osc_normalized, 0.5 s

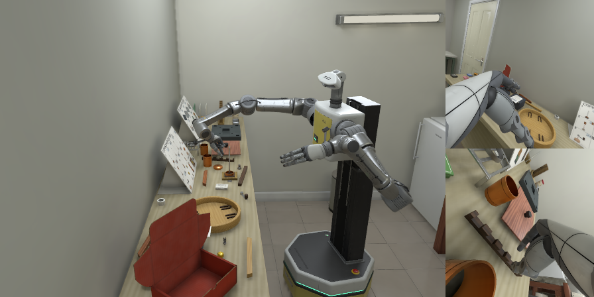R 643 -303 47, -46 19 -87, -37 -93 0, 15, tips 15 28 134, 16 72 136, 7 47 80, -11 44 71. L 479 434 308, 70 -51 -50, -69 -67 -28, 104, tips 9 10 133, 25 -112 135, 6 -113 135, -11 -113 131. Base. Camera 1037 1835 948, -17 -91 -37, -98 19 -2

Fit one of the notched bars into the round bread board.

[0.021, 0.012, -0.161, 0.000, 0.000, 0.000, 0.71, 0.000, 0.000, 0.000, 0.000, 0.000, 0.000, 0.000, 0.000, 0.000, 0.000, 0.000, 0.000, 0.002, 0.002, -0.002, 0.000, 0.000, 0.000, -1.00, 0.000, 0.000, 0.000, 0.000, 0.000, 0.000, 0.000, 0.000, 0.000, 0.000, 0.000, 0.000, 0.000, 0.000, 0.000]
